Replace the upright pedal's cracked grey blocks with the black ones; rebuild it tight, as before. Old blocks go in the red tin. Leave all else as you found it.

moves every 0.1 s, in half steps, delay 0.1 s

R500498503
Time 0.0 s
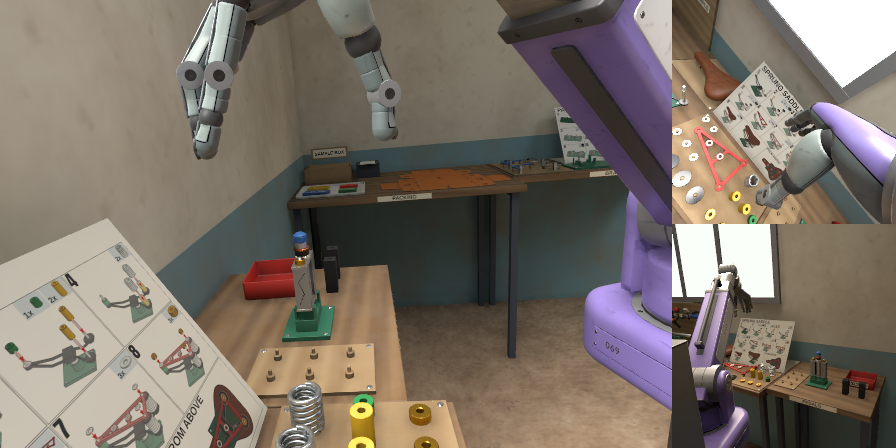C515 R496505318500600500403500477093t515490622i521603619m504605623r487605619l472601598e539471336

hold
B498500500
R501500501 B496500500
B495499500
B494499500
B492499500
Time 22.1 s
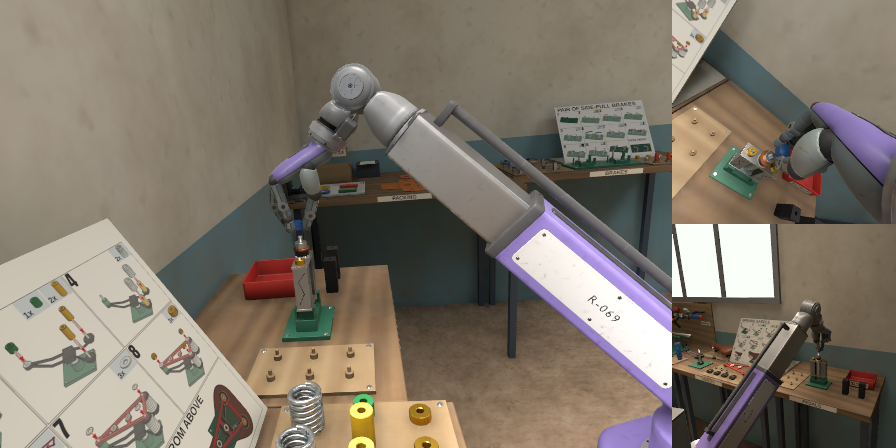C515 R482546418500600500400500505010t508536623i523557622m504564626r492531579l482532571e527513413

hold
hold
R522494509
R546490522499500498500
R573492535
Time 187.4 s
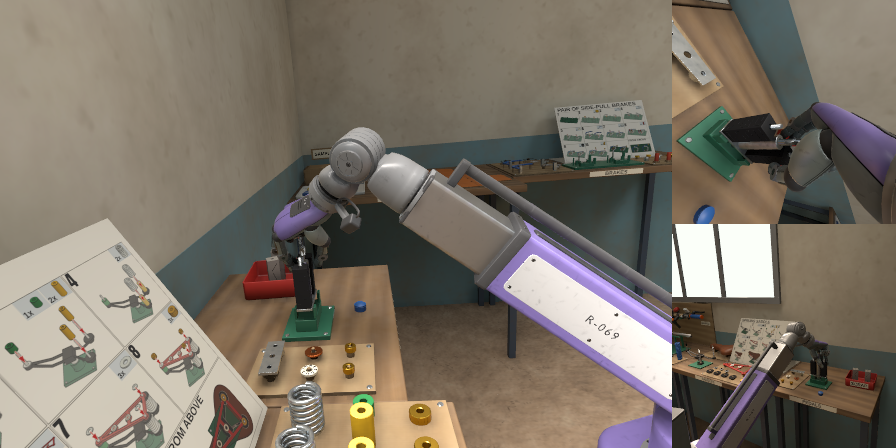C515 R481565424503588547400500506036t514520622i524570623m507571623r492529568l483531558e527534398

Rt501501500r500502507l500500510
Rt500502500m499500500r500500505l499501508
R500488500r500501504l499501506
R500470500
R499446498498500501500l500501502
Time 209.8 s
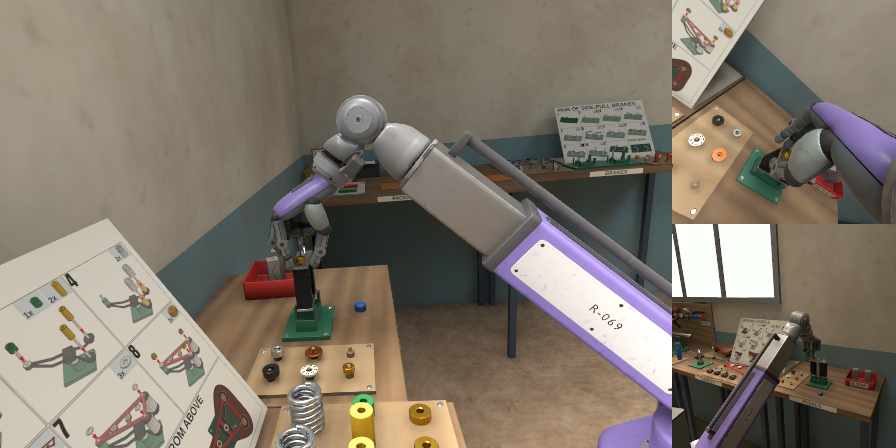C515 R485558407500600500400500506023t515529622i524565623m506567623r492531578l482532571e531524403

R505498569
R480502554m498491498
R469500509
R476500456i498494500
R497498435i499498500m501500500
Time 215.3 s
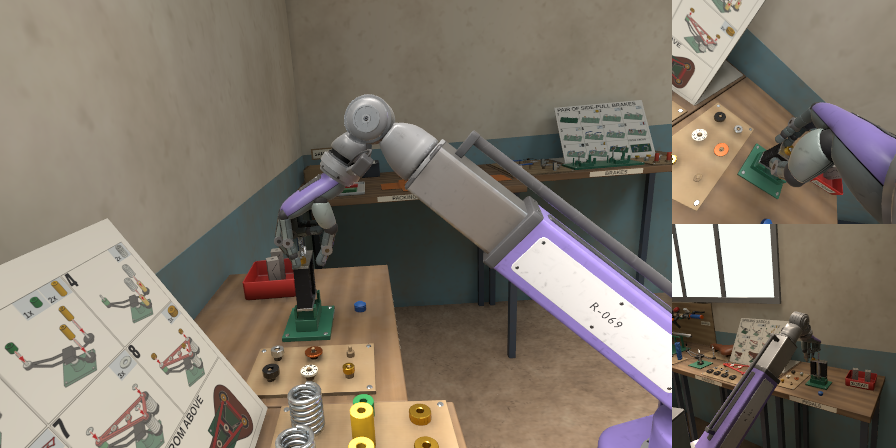C515 R486558411500600500400500505027t515529622i524566623m508575625r492531578l482532571e532524407

R471502537m498489498
R471500483i498493499m500496499
R482498437m500499500
R512498438i500499500
R533500472m500501500
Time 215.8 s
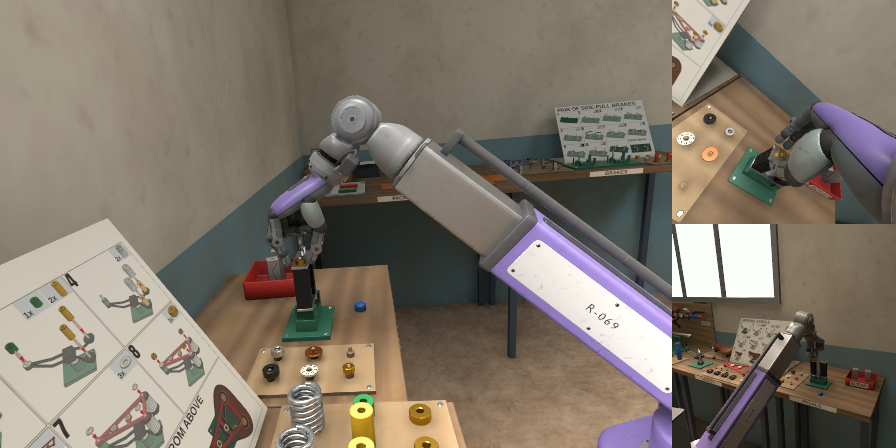C515 R482558407500600500400500506022t515529622i524565623m506565623r492531578l482532571e528524403

R534500528
R519498564
R490500565
R471500537m498489498
R471500483m500496499
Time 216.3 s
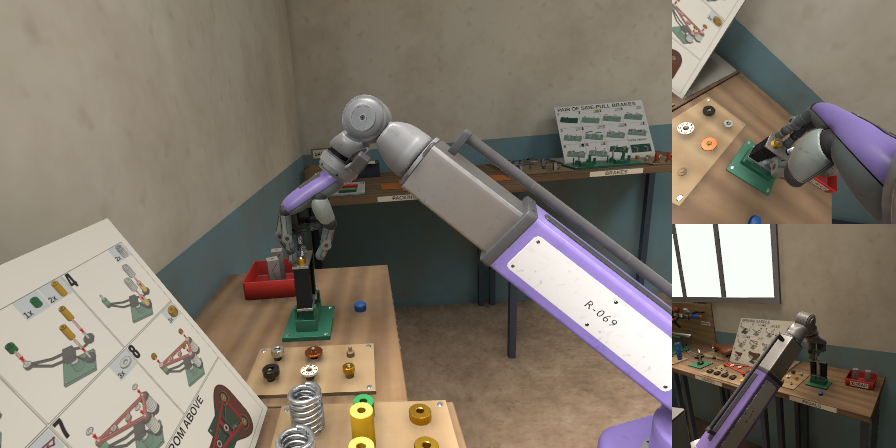C515 R483558415500600500400500506024t515529622i524568623m506567623r492531578l482532571e529524410

R483500439m500499500
R510500439m500501500
R533498472
R535498525
R519498564
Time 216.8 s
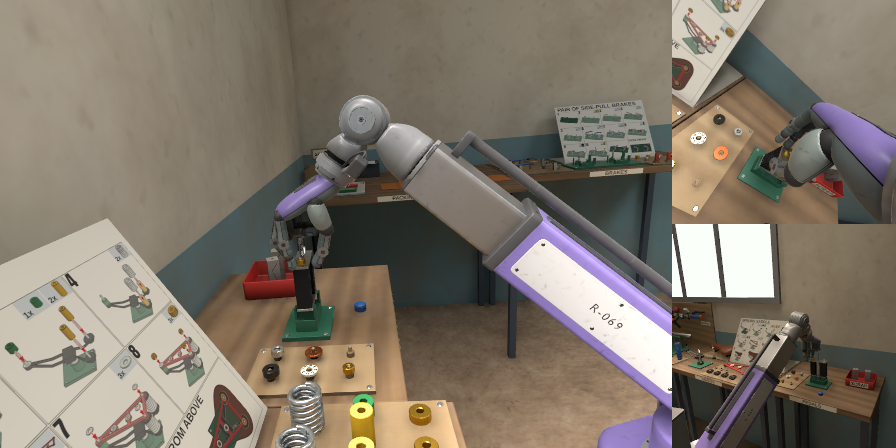C515 R486558407500600500400500506024t515529622i524566623m507570624r492531578l482532571e532524404

R491500567m499496499
R471502541m498489498
R472500516m500496499
Rm500499500
Rm500501500
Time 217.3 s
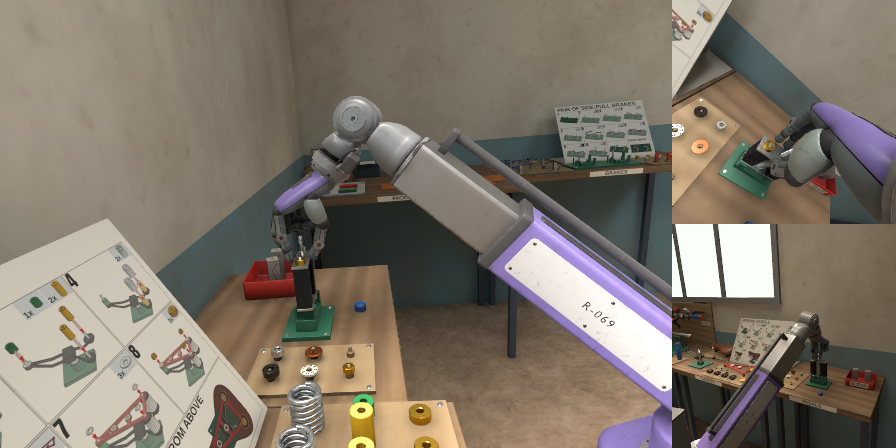C515 R482558416500600500400500506022t515529622i524566623m506565623r492531578l482532571e527524411

hold
hold
R497500463
R500500433
R515500437
R531498478
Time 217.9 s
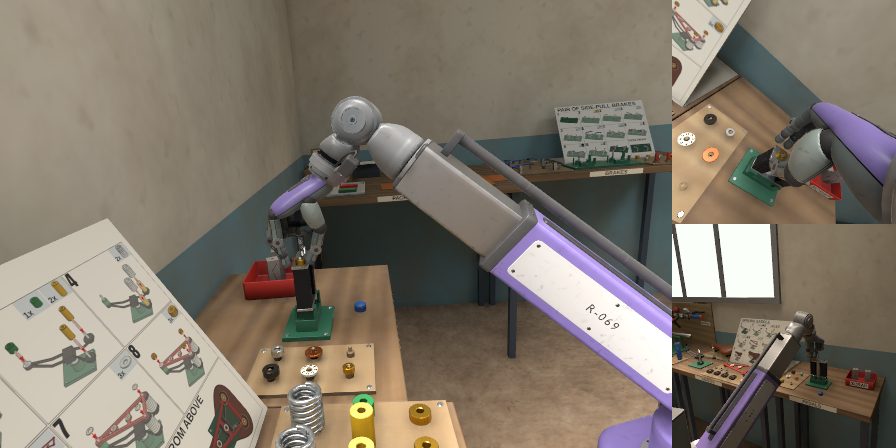C515 R482558407500600501400500506022t515529622i524566623m506566623r492531578l482532571e528524403

R529498532
R515498566
R489500563m499495499
R474500529m499491498
R474500475m500493498
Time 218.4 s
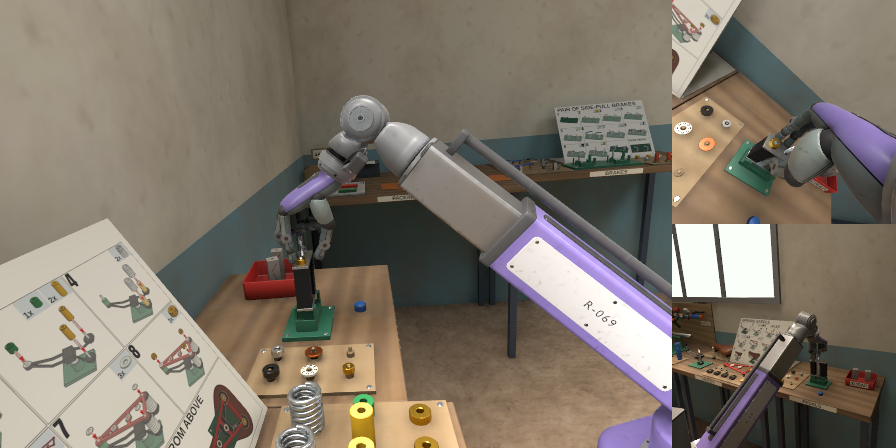C515 R483558416500600500400500506023t515529622i524567623m506566623r492531578l482532571e529524410

R489500436m500499500
R512500443
R531498478m500502501
R529498530m500501500
R515498566
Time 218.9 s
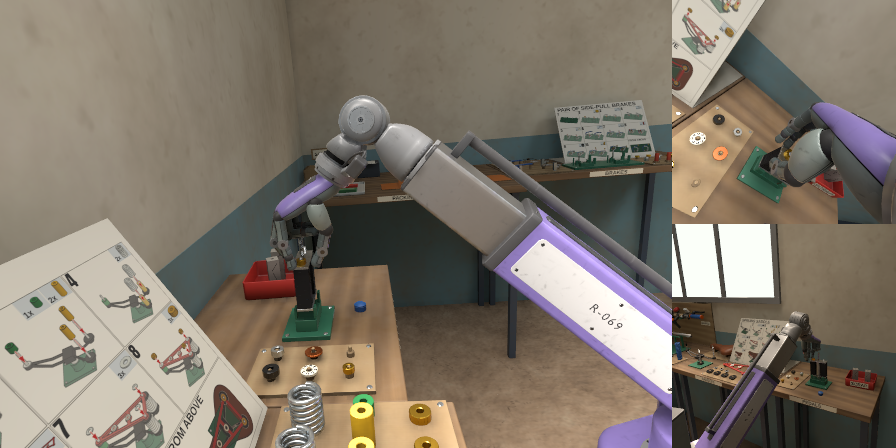C515 R485558408500600500400500506025t515529622i524566623m507570624r492531578l482532571e531524404

R491500563
R474500529m499491498
R474500475m500498500
R487500437
R512500443m500501500
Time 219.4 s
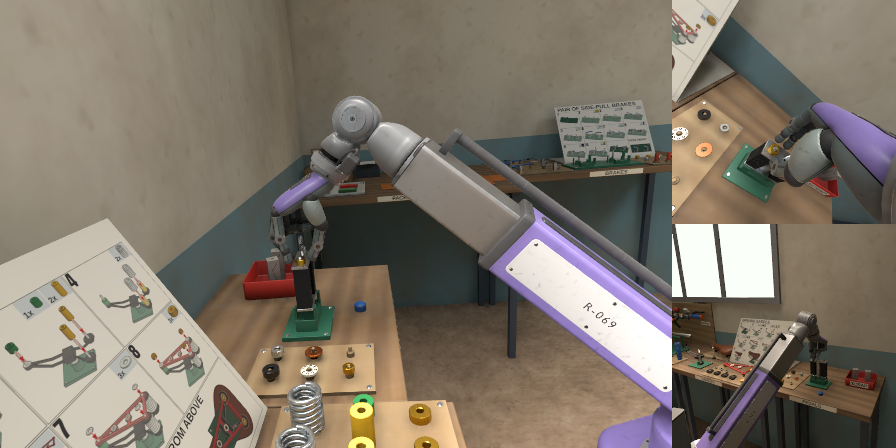C515 R481558410500600500400500506022t515529622i524566623m506566623r492531578l482532571e527524406

R531498478
R529498530
R515498566
R491500563m499495499
R475500535m499491498
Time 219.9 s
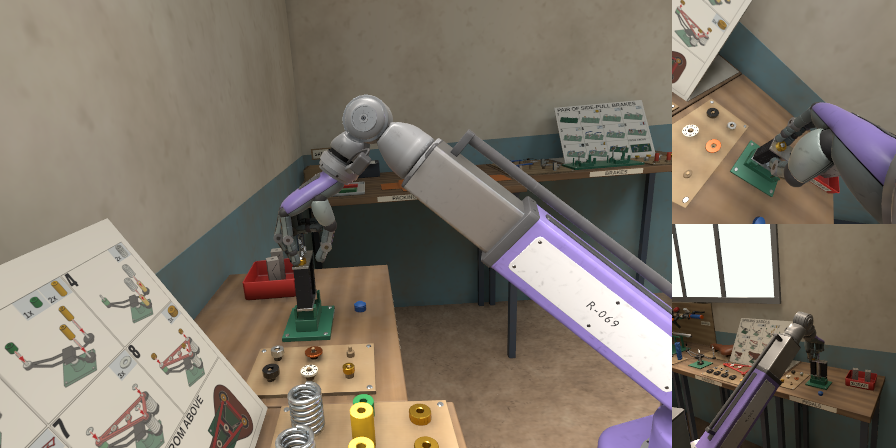C515 R485558415500600500400500506027t515529622i525571623m507570624r492531578l482532571e530524410

R477500512m499493498
Rm500498500
Rm500501500
hold
hold
R503476496t500499500i500501500m500502500
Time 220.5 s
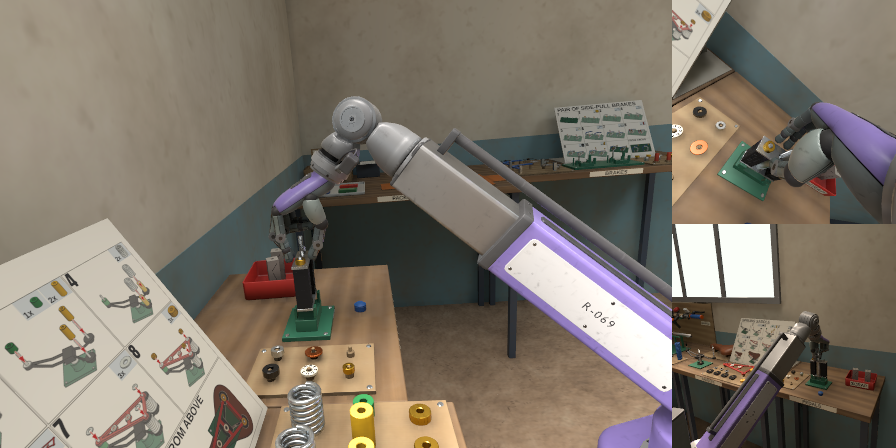C515 R482558416500600500400500506022t515529622i524566623m506565623r492531578l482532571e528524411

R506456486
R520462454500498500500
R535488422500494500500
R544522404500484500500
R544546404500472500500
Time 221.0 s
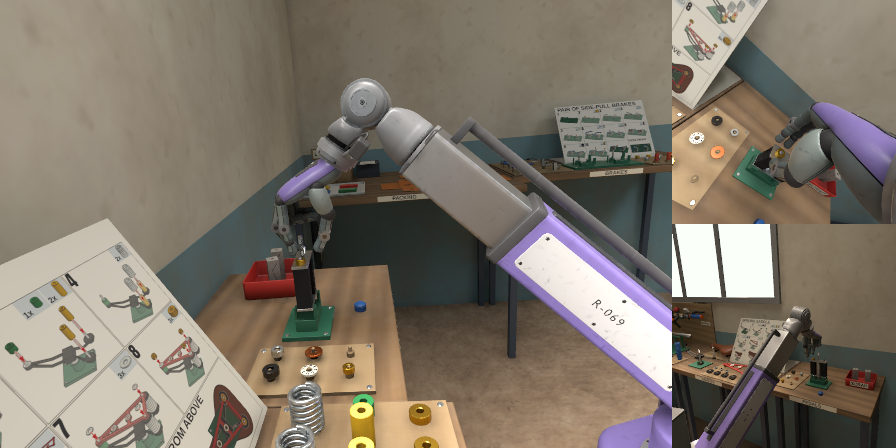C515 R487554403500600501400500501024t515528622i524567623m506567623r492531578l482532571e533521401

R541566408498460501500
R540576413497452499500
R537580417499450498500
R533582423499452498500
R526582440498462501500
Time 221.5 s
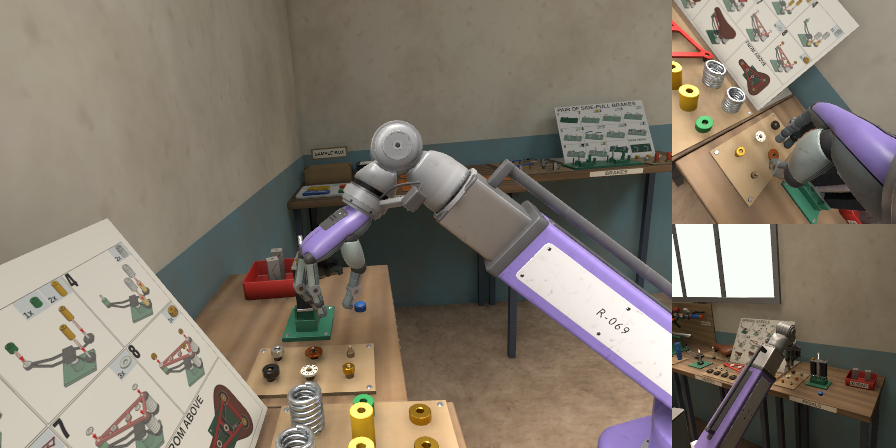C515 R496572382500600501406500465024t515528622i524567623m506567623r492531578l482532571e540537391

R518578464497476499500
R509566482497488499500
R502550495
R500526500
hold
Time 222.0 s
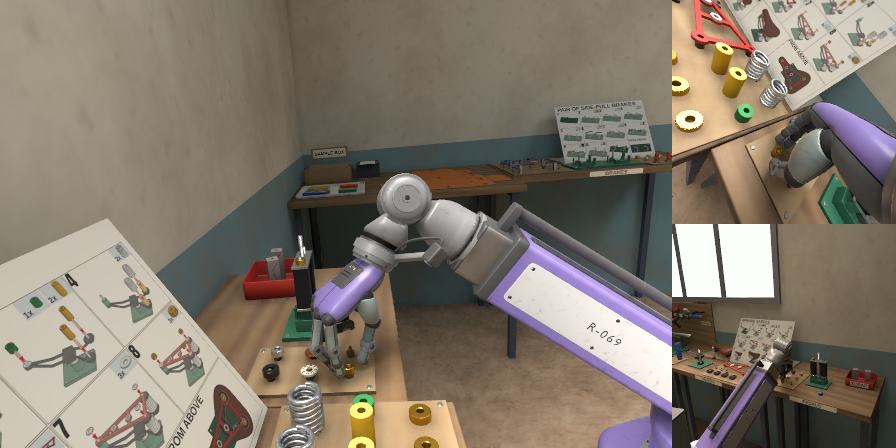C515 R499586377500600500411500455024t515528622i524567623m506567623r492531578l482532571e542550389

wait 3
Rt500503500i500499500m500499500
Rt500506500i500496500m500496500
Ri500496500m500496500
Rt500505499i500495499m500496500
Rt500505500i500495499m500496500
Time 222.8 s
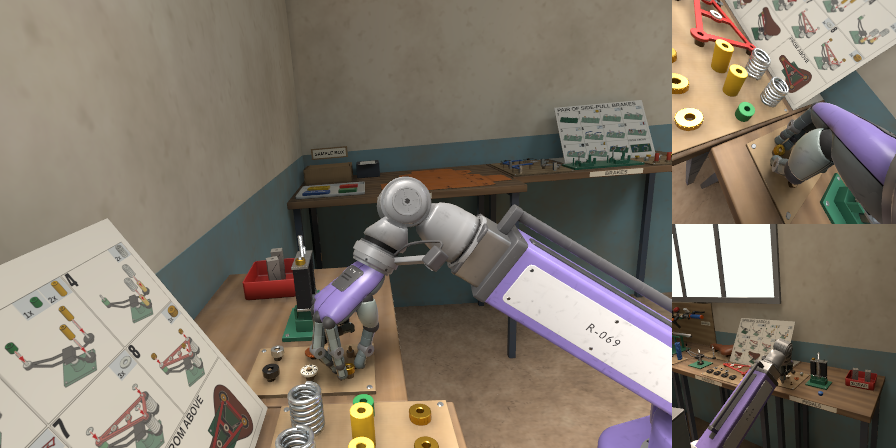C515 R499586377500600500411500455014t515534622i524562623m506563623r492531578l482532571e542550389

Rm500496500
Rt500503500i500499500m500496500
Rt500498500i500504501
Rt500505498i499501500m500499499r500500499l501500500
Rt501510496i499498499m500497498r500499496l501499497
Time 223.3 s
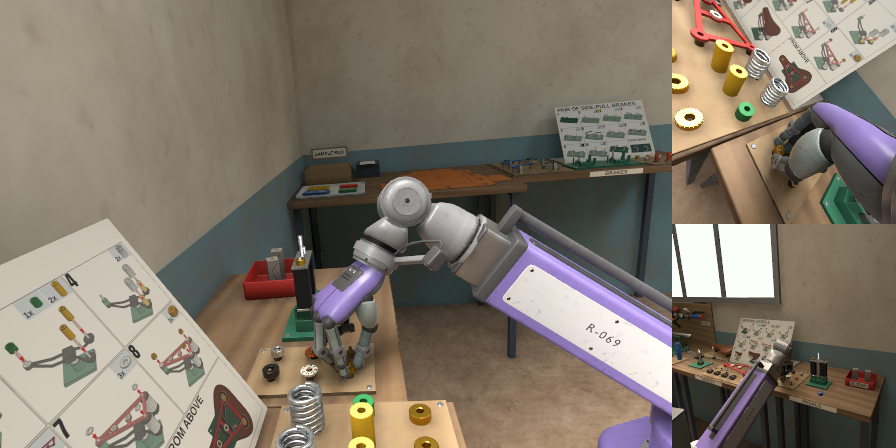C515 R499586377500600500411500455011t515535622i524562623m506559623r492531578l482532571e542550389

R500498500t501508497i499498499m500499499l502499496
R501480502t500505498i500499500m500498499r500499496
R498456505500502500500t500506498i500498500r500499496l501499496
R493428517500510500500t500507498i500497500m500497499r500499496l501499496
R486412531500520500500t500506498i499496499r500499496l501499496
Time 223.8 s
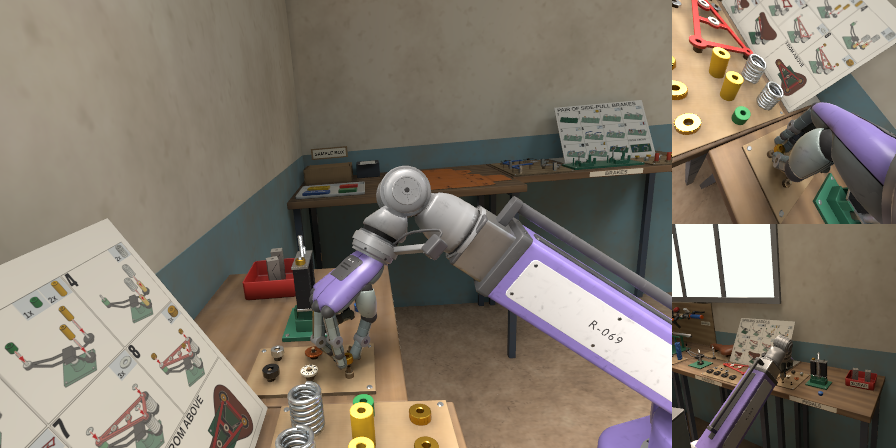C515 R498579378500600500410500457008t515538621i524562623m506560623r492529573l483531564e541544390

R477404552500532500500m500496498r500499496l501500497
R471406568500540500500t500507498i499496499m500495498r500499496l501500497
R468408576500544500500t501509497i499495499m500494498r500499496l501500497
R467412577500544500500t501510496r500499496
R468420583503542501500l500501498
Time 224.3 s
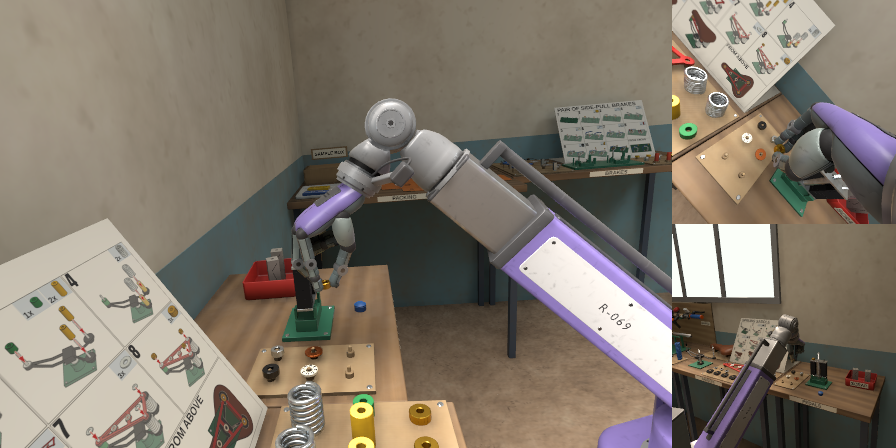C515 R491556394500600499401500488007t516538621i523562623m507559622r492528567l484530559e536523397

R468430592503536501500r500500497
R469452605502524499500l500501499
R472472610500512500500
R476492604
R481502588t500509497i499494499m499494497r499501498
